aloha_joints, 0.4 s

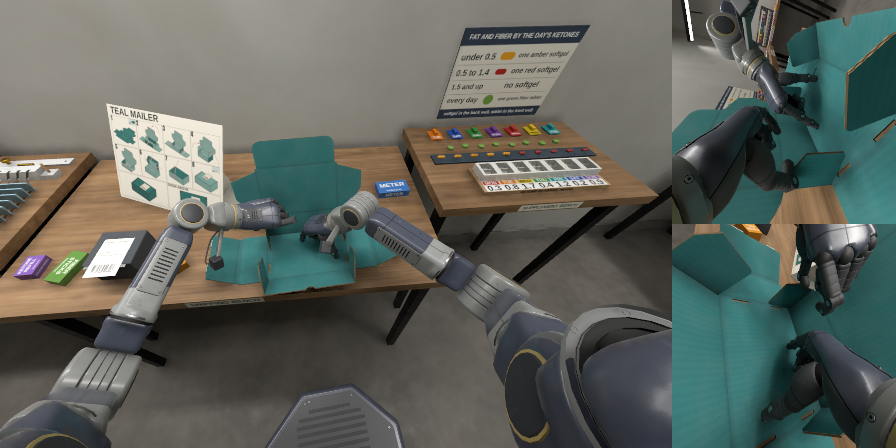R joints 30 46 -73 81 50 -60 -10, 529 -29 13, 0 0 -100, 64 77 0, 72, tips 15 -13 122, 15 105 124, 6 43 75, -10 40 66, -21 39 60. L joints 39 43 -60 78 82 -60 -95, 578 72 84, 55 -25 -80, 14 97 -21, 27, tips 16 -18 106, 16 -77 107, 6 -43 75, -10 -40 66, -22 -39 59. Torso joints 566. Base. Head -9 50. Camera 106 -12 623, 63 -10 -77, -16 -99 0
[0.677, 0.757, -1.042, 1.360, 1.433, -1.050, -1.660, 0.28, 0.016, -0.018, 0.106, 0.016, -0.077, 0.107, 0.006, -0.043, 0.075, -0.010, -0.040, 0.066, -0.022, -0.039, 0.059, 0.519, 0.807, -1.268, 1.412, 0.867, -1.040, -0.171, 0.75, 0.015, -0.013, 0.122, 0.015, 0.105, 0.124, 0.006, 0.043, 0.075, -0.010, 0.040, 0.066, -0.021, 0.039, 0.060, 0.566, 0.000, 0.000, 0.000, -0.161, 0.876]

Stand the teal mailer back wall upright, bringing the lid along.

[0.691, 0.720, -1.054, 1.361, 1.423, -1.056, -1.665, 0.30, 0.020, -0.017, 0.106, 0.015, -0.077, 0.107, 0.006, -0.043, 0.074, -0.010, -0.041, 0.066, -0.021, -0.039, 0.059, 0.494, 0.818, -1.272, 1.373, 0.868, -1.061, -0.163, 0.58, 0.016, -0.008, 0.123, 0.016, 0.091, 0.127, 0.006, 0.043, 0.075, -0.010, 0.040, 0.066, -0.021, 0.039, 0.060, 0.565, 0.000, 0.000, 0.000, -0.161, 0.876]
